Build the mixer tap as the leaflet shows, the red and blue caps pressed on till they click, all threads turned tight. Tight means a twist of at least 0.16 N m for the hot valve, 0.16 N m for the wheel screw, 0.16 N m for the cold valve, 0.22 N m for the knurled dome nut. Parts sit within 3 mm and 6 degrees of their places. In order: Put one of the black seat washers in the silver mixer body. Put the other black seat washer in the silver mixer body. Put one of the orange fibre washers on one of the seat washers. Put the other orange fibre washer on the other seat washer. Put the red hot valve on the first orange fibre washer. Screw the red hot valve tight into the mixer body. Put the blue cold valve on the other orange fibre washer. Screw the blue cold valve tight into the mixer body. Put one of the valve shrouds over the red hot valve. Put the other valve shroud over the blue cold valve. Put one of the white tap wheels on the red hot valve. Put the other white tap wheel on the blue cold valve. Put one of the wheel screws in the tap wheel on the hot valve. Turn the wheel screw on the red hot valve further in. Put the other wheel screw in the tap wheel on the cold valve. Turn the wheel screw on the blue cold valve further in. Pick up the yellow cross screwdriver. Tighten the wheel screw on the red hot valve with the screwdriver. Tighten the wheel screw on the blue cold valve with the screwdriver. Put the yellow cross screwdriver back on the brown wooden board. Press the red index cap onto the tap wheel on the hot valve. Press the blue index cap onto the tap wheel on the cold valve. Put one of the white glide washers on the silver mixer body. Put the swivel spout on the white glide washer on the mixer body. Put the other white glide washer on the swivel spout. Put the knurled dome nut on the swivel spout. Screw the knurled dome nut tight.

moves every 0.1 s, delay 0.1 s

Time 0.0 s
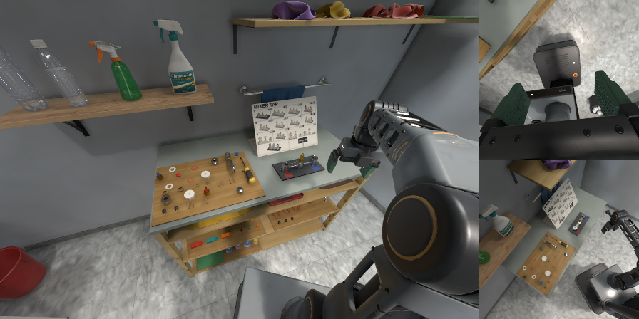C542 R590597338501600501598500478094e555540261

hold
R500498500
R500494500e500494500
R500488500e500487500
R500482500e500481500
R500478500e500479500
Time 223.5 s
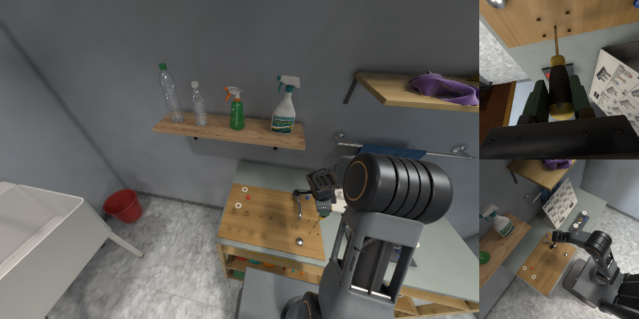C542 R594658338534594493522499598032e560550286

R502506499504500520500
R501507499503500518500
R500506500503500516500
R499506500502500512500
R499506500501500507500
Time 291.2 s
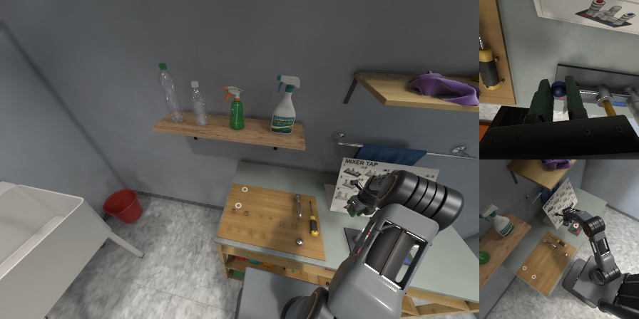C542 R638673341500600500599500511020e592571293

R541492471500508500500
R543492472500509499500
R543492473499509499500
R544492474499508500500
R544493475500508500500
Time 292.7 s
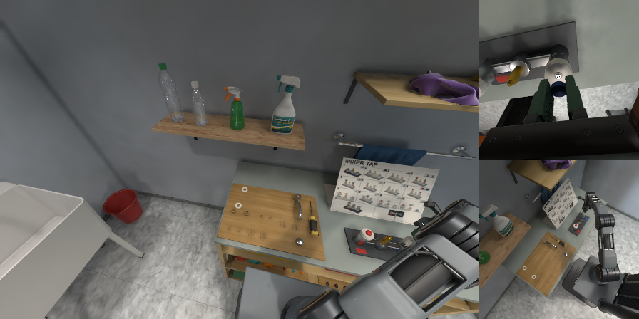C542 R684668312500600500598500479020e614586278

R500502500
R499505500
R499506500
R499506500
R500506500
R500506500
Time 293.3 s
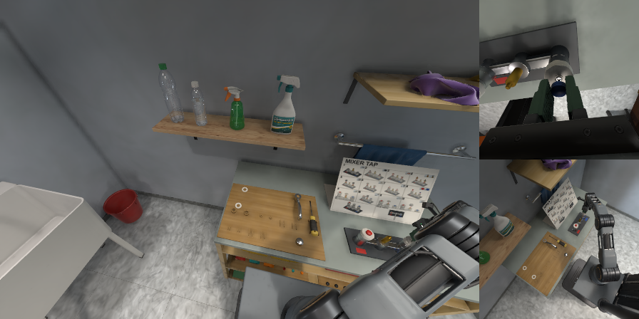C542 R684671312500600500598500479020e614587278

R500505500
R500505500
R500505500
R500505500
R500505500
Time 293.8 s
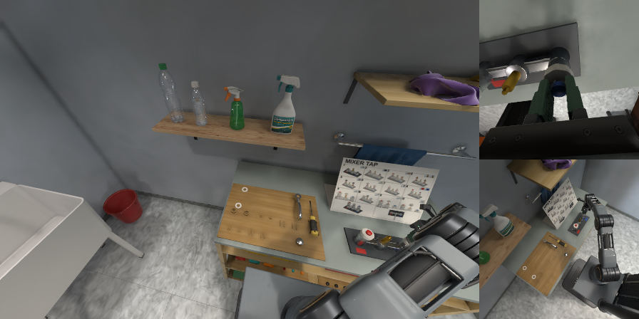C542 R684674312500600500598500479020e615588279

R500504500
R500503500
R500503500
R500504500
R500506500
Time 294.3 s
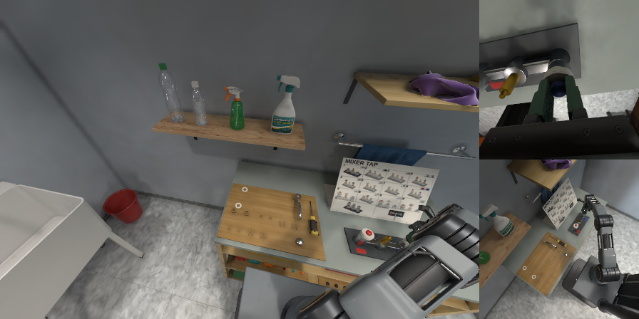C542 R684675312500600500598500479020e615589279

R500507500
R500508500
R500510500
R500511500
R500512500
R500513500
R501501500
hold
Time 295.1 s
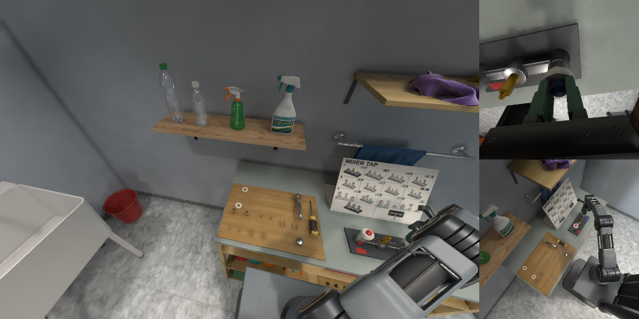C542 R685676312501600501598499479020e616590279

hold
hold
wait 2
R500501500500500500510
hold
hold
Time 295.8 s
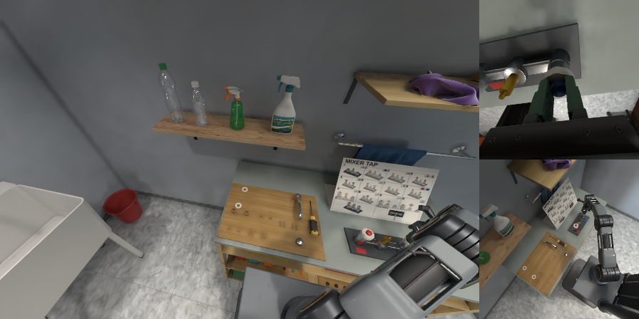C542 R684676312500600500598500479020e615590279

hold
hold
hold
R499497500
R498488500
R493479502500501500515
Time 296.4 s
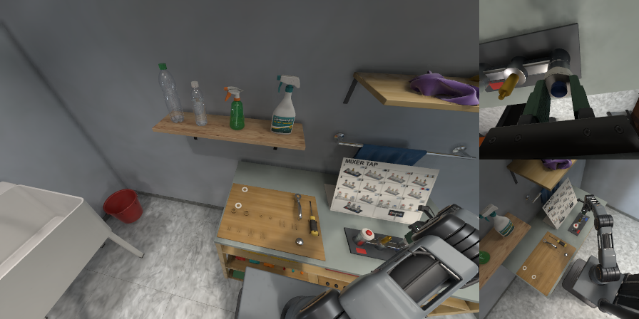C542 R684676312500600500598500479030e615589279

R479478506
R465482511500501500500
R456489514500501500500
R452496515500502500500
R450501515
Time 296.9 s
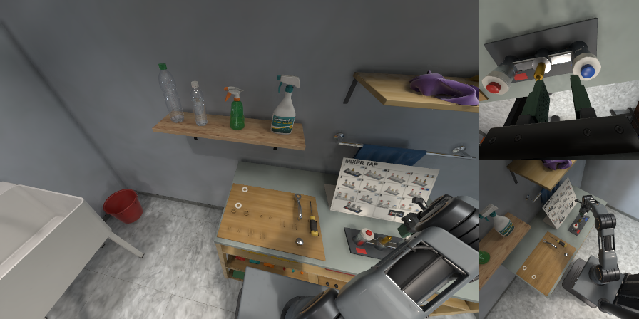C542 R671666316501600500597499477038e606575280

R450503515500502501500
R451505515
R451507515500502501500
R451507515
R451507515500501500500
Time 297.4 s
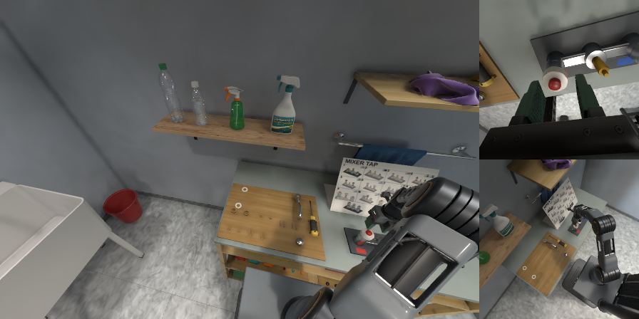C542 R643668325500600501596500474045e593564283

R451507515500502500500
R451507515
R451507515500502500500
R451507515
R451507515500501501500
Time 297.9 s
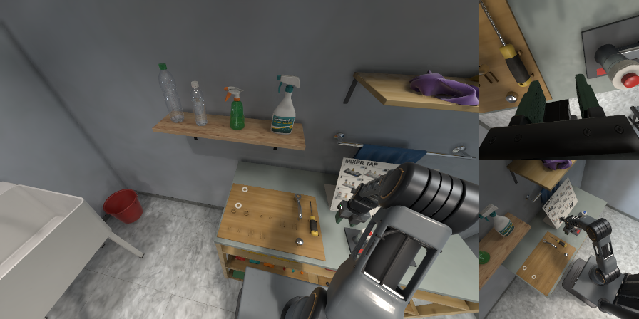C542 R616672333501600500596499470045e581559289

R451507515500501501500
R452507515500502501500
R452507515500502500500
R451508515500502500500
R451508516
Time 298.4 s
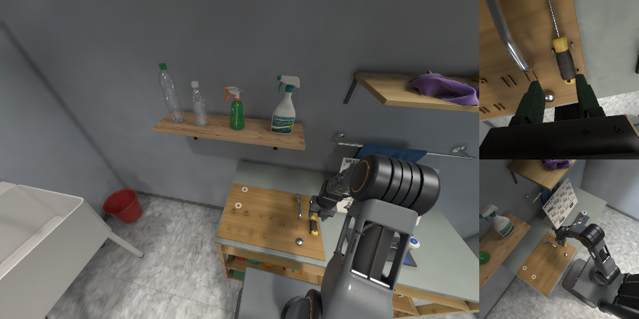C542 R589676342501600500595499468045e569558295

R451507515500501501500
R451507516500502501500
R452507516
R452507516500501500500
R451507516500502500500
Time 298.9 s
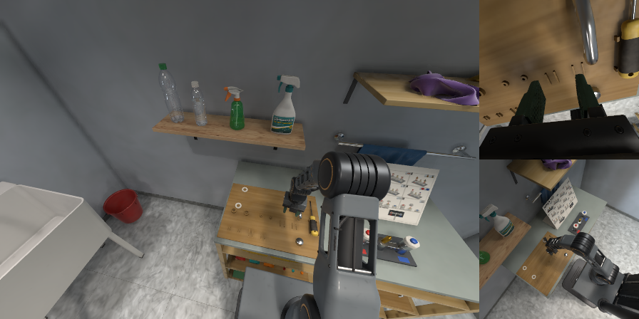C542 R562680350500600500594500465045e556561301

R451507515
R451507516501501501500
R451507516501502501500
R451507516
R452507516500501500500
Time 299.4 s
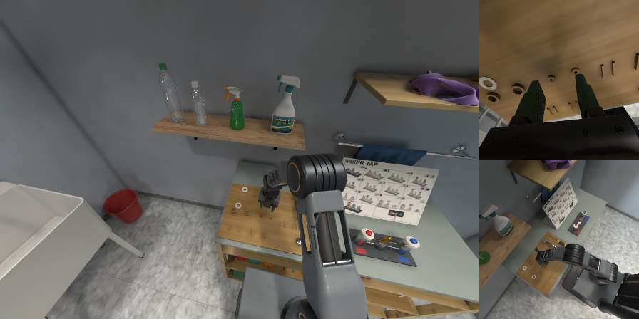C542 R535684359500600500592500462045e541567307

R452508515500502500500
R452509515
R454510515500501501500
R460512513500501501500
R472514509
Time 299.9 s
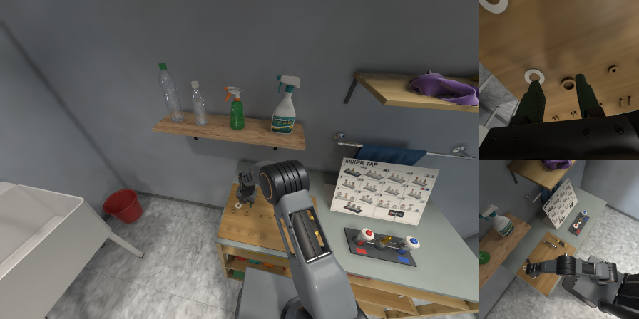C542 R511688366501600500591499459045e527578311

R484513505500501500500
R494507503
R498502501
hold
hold
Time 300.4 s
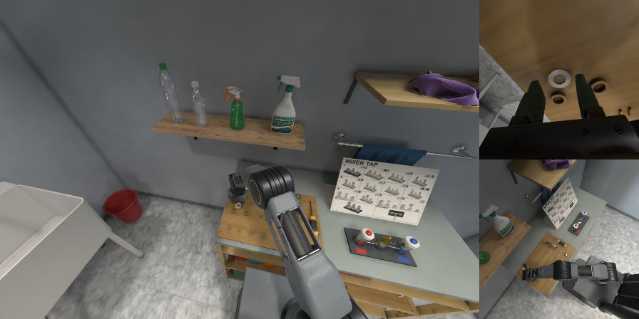C542 R500694370500600500591500458045e522585313

hold
hold
R501500500
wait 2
R500501500
R500507500
R500512500
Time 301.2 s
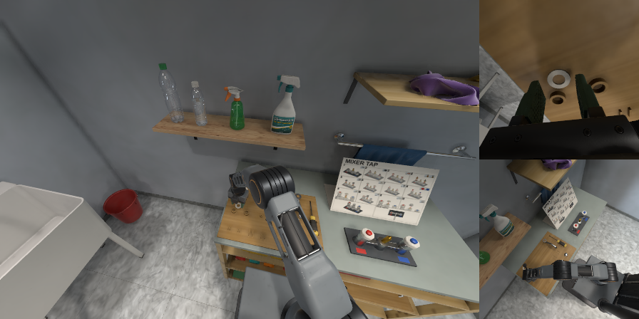C542 R500694370500600500591500458045e522585313

R500513500
R500510500501500501500
R500505500
R500502500500500500500
hold
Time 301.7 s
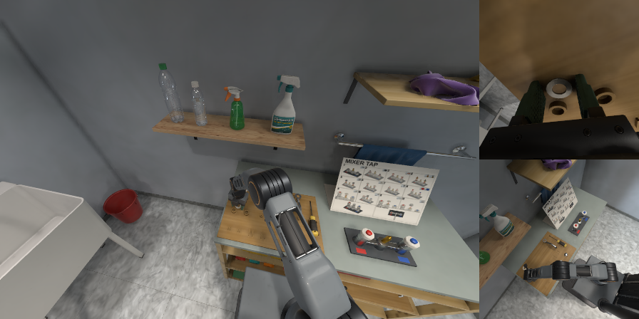C542 R500699370499600501591501458045e522588315

R500500500500500500483
hold
hold
hold
hold
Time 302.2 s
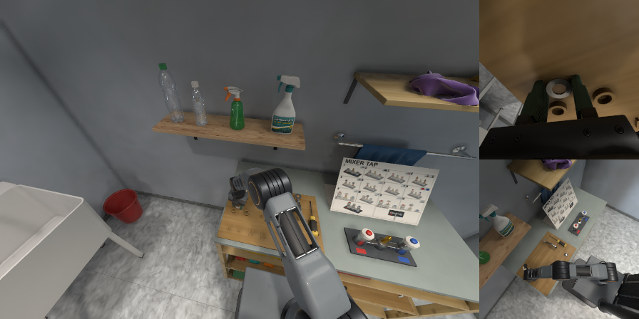C542 R500699370500600500591501458035e522588315

hold
R500500500500500500493
R500500500500500500504
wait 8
R505491498
R512481496500499500500
R525477492
R538480488500499500500
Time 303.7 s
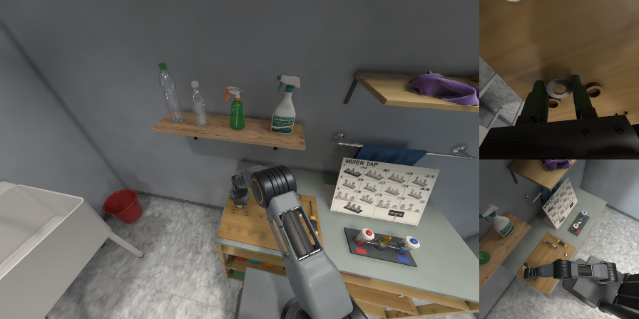C542 R504694368499600501591501459034e523584313

R545484486500498500500
R548486484
R548489484499498499500
R548491485499498499500
R548491485500498500500
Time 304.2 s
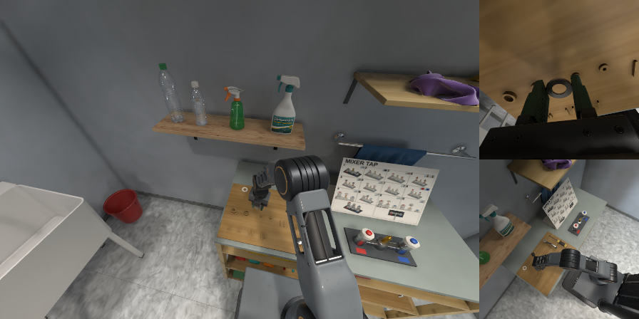C542 R529686360500600501592501462034e536571309

R549491484500498500500
R549491484500498499500
R548491485500498499500
R548491485
R549491485499498500500
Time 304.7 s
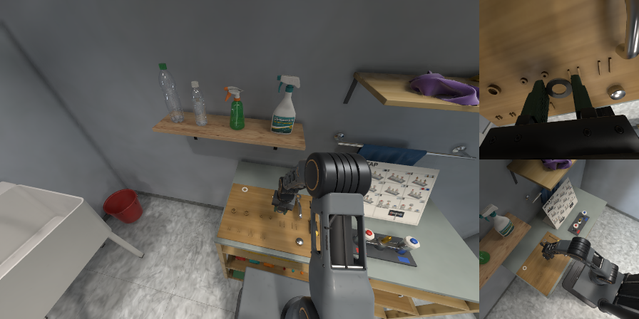C542 R556681352500600501594501465034e551563303

R549491485
R548491484500498500500
R548491485500498499500
R549491485500498499500
R549492485
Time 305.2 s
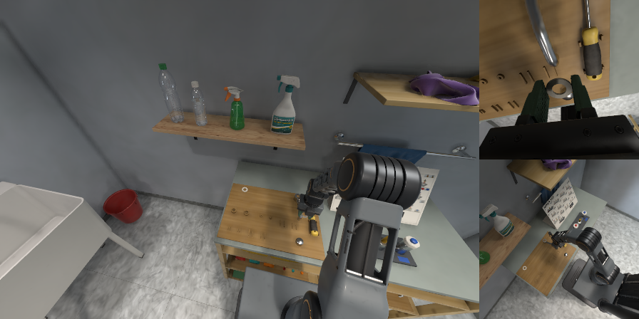C542 R582676343500600501595501468034e564558296

R549491485500498500500
R548491485
R549491485500498499500
R549491486
R549491485499498500500
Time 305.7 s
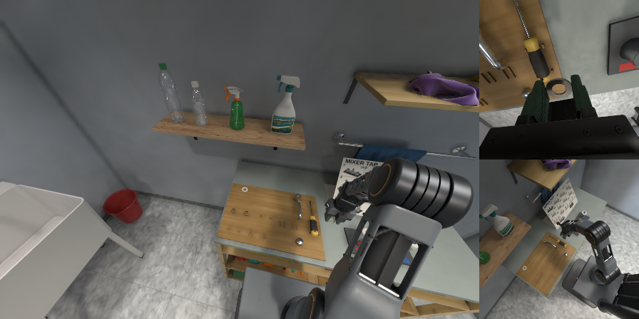C542 R609671334500600501596501472034e576557289

R549491485499498500500
R549491485500498499500
R548492485
R548492485500499500500
R549491485500498500500
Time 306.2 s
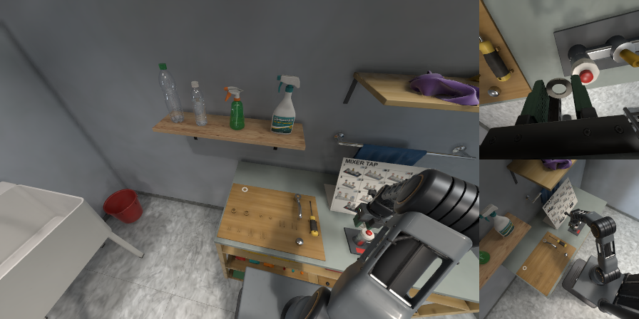C542 R636666325500600501597500475034e588559283

R548492485500498499500
R546494486500498499500
R543498487
R532504490500499500500
R519508494
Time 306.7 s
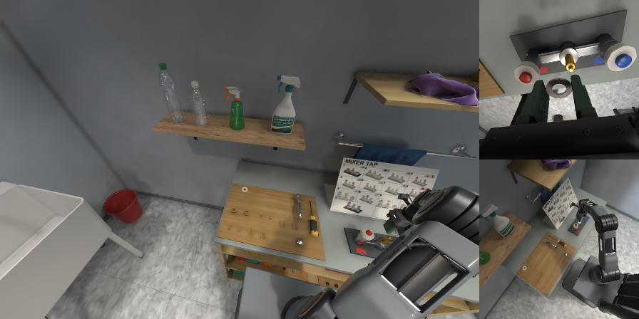C542 R660664317500600501598500478034e599567280

R508506498
hold
hold
hold
hold
R499509500
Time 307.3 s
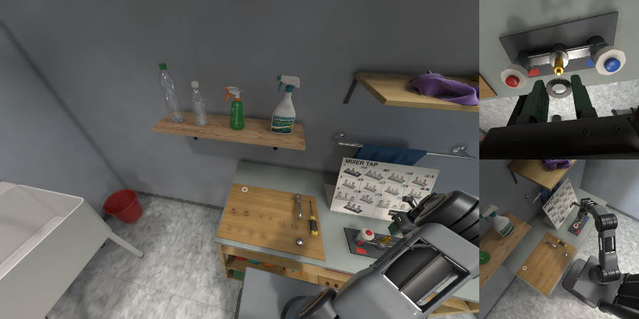C542 R664666316500600501598500478034e602570279

R499518500
R500520500
R500517500
R499514500
R499512500
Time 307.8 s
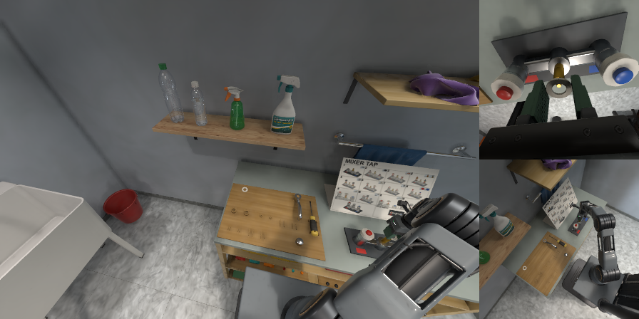C542 R663674316500600501598500478034e605574281

R500509500
R500508500
R500510500
R500512500
R500515500
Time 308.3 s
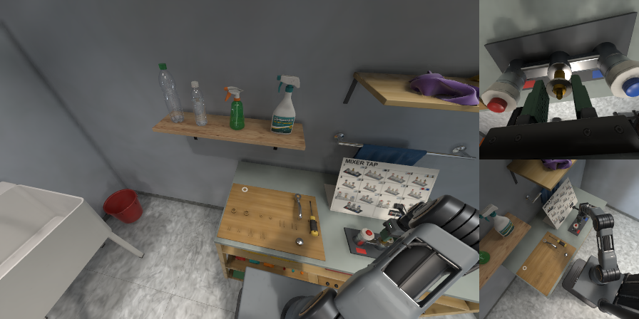C542 R663680316500600501598500478034e606577282

R500516500
R500515500
R500513500
R500507500
R500502500
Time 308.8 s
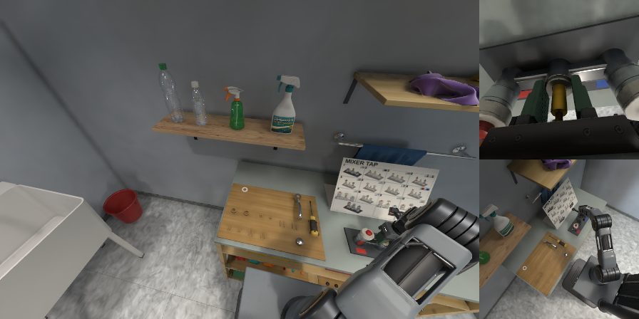C542 R663688317500600501598500478034e609582283

hold
hold
R500500500499500500510
hold
hold
hold
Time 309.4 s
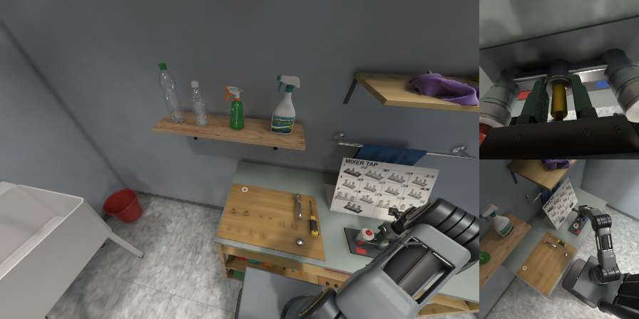C542 R663688316500600500598500478039e609582283

hold
hold
R500494500
R500483500
R500472500
R499465500
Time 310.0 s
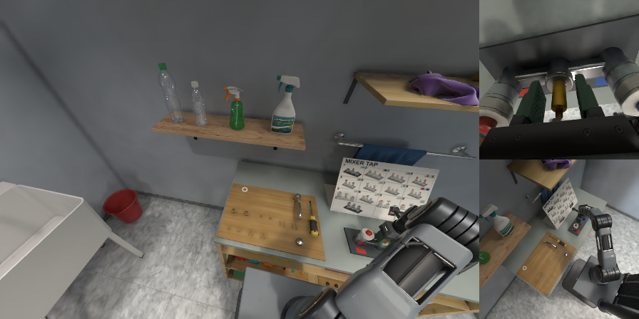C542 R663684316500600500598500478044e608580283

R493467505
R484476513
R473487522
R464495528500499500500
R460501531
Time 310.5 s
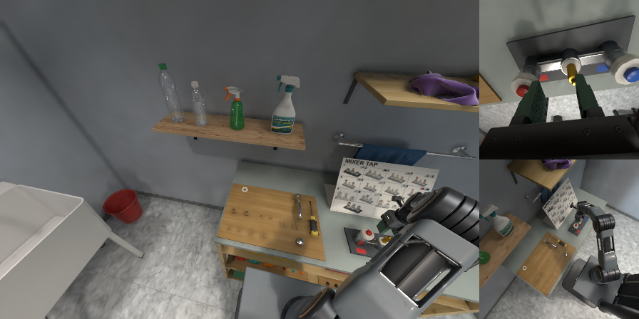C542 R657670322500600500598500478044e600570283

R459504532
R459506532
R459506532
R460506532
R460507532
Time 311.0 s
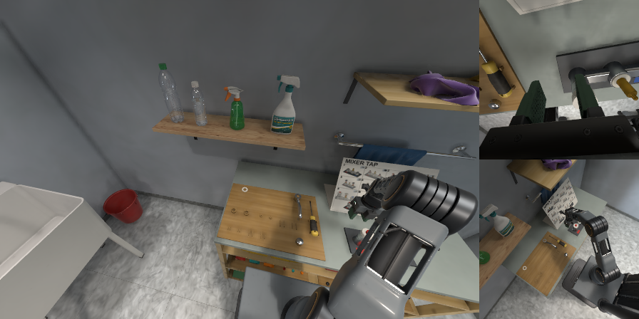C542 R634672339500600500598500479044e590568292

R459507532501500500500
R459506532
R460507532502500500500
R460507532
R460507533502500500500
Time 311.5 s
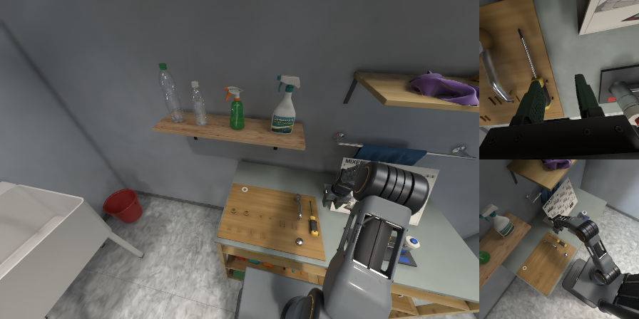C542 R612676357501600501598500479044e580570301

R459507532502499500500
R461508531502499500500
R463510530502500500500
R470513524
R481514515501500500500
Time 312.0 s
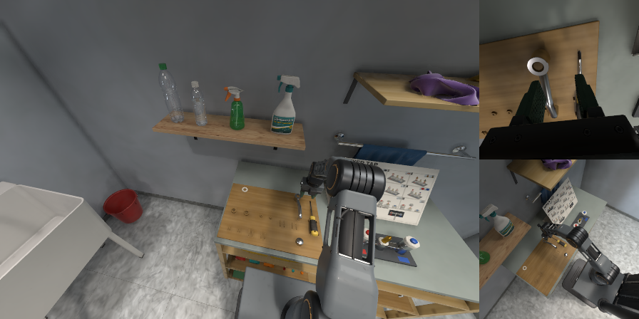C542 R590680375501600504598500479044e569576311

R491511507
R497505503
hold
hold
hold
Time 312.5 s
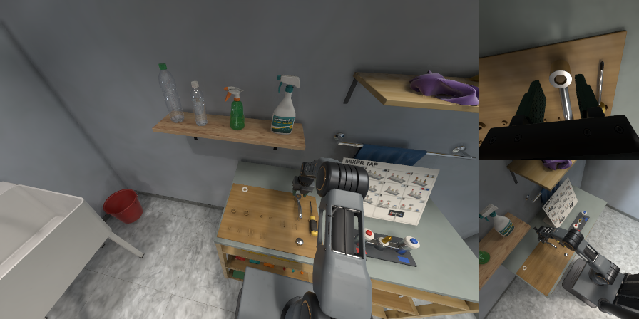C542 R585685379501600505598500479044e567581314

R501508500
R502517500
R502520500
R501518500
R500517500
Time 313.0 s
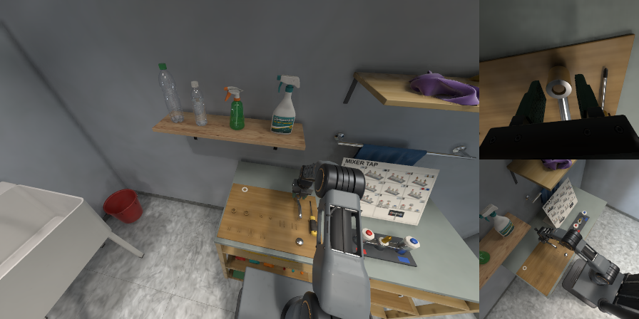C542 R585691379501600505598500479044e568584315

R500515500
R500511500
R500506500
hold
hold
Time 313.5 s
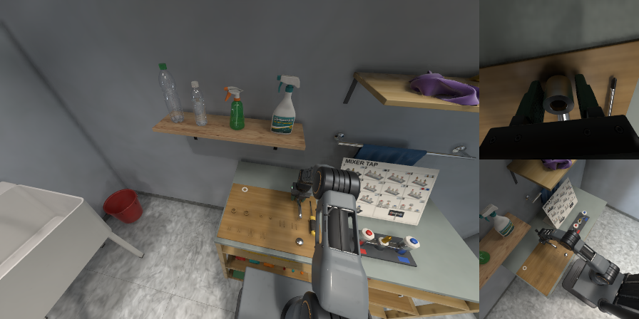C542 R585698379501600505598500479044e568589317

R500499500501500500481
R500500500
R500501500
hold
hold
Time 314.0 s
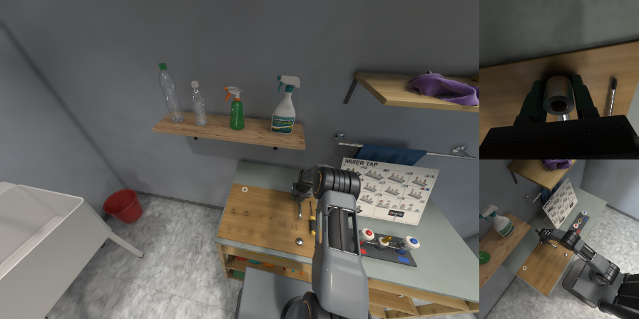C542 R585698379501600506598500479036e568589317

hold
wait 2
R500489500
R500477499
R501467498
R504465496499499500500
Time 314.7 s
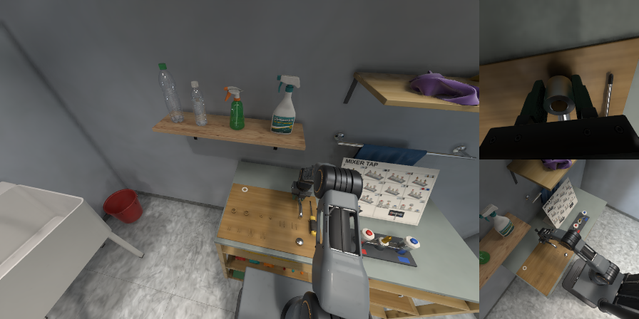C542 R585693379501600507598500479036e568586316

R515469489498499500500
R526475479
R534480473498500501500
R537485470
R539489469498500500500
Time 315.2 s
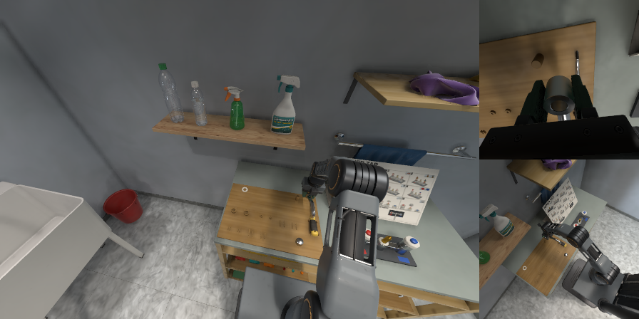C542 R596678371501600505598500480036e572574308

R540491468498500500500
R539491468498500500500
R539491469498500500500
R539492469498500500500
R540492468498500500500
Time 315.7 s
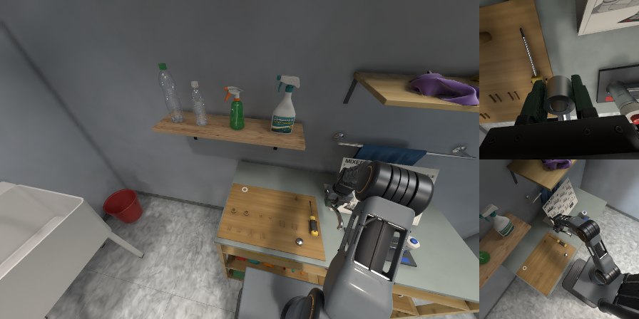C542 R615673355500600502598500481036e582568298

R539492468
R539491469
R540491469
R540491469
R539492469500499500500
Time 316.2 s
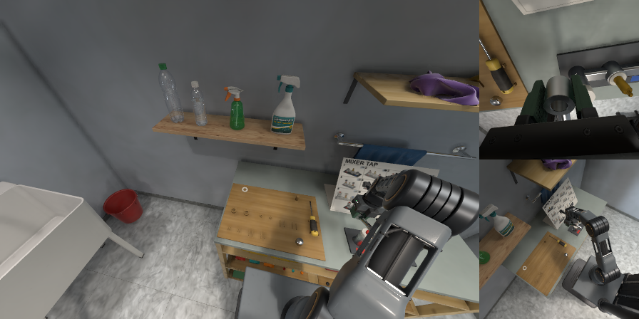C542 R639668336500600501598500481036e591566289

R539493469
R538495470
R535498473
R525504480
R515508488
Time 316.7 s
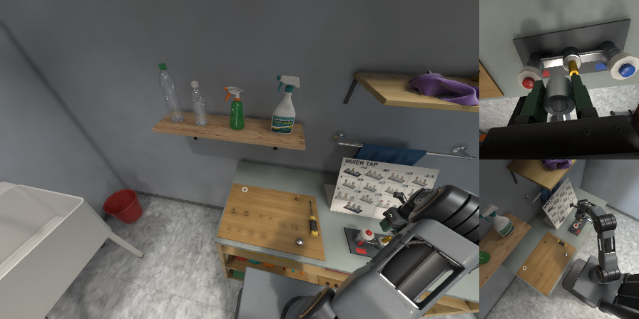C542 R660665320500600501598500482036e600569281

R506506495
hold
hold
hold
hold
hold
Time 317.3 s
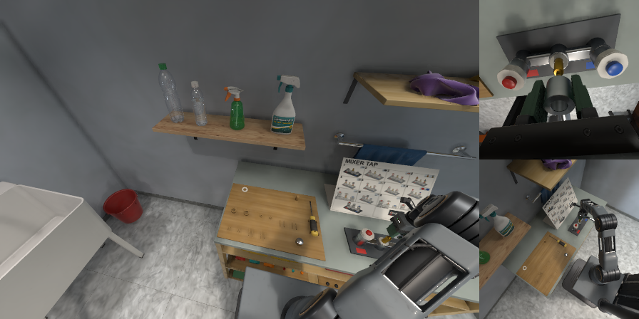C542 R663668316500600501598500482036e603571280

R500499500499500500500
hold
R499500500
R499500500
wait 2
R500507500
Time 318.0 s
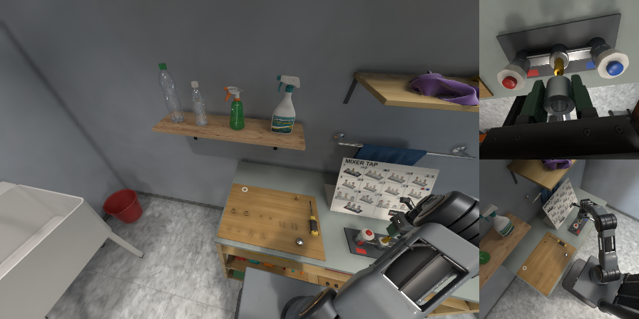C542 R663668316500600500598500482036e603571280

R500514500
R500516500
R500512500
R500509500
R500508500
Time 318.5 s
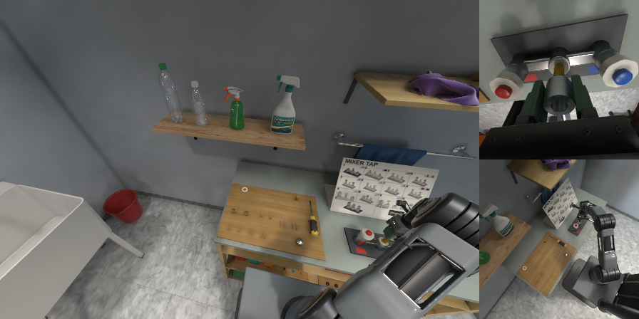C542 R663674316500600500598500482036e605574281

R500509500
R500511500
R500514500
R500515500
R500515500
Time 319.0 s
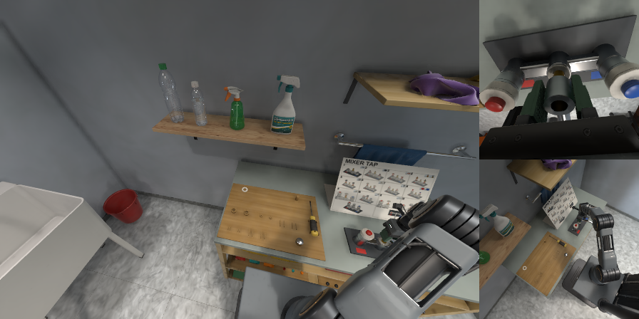C542 R663680316500600500598500482036e607577282

R499512500
R499507499
hold
hold
R500499500
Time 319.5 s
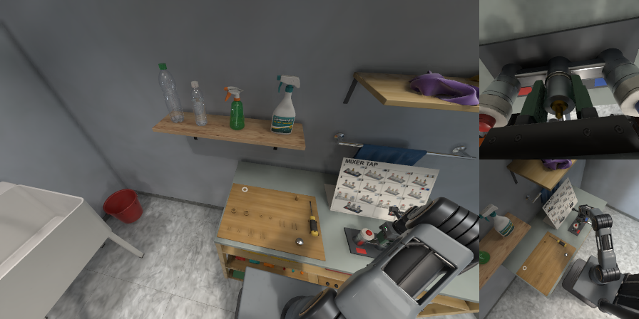C542 R663686316500600501598500482036e608580283

R500500500500500500510
R500500500500500500508
hold
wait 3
R500498500
R500488500
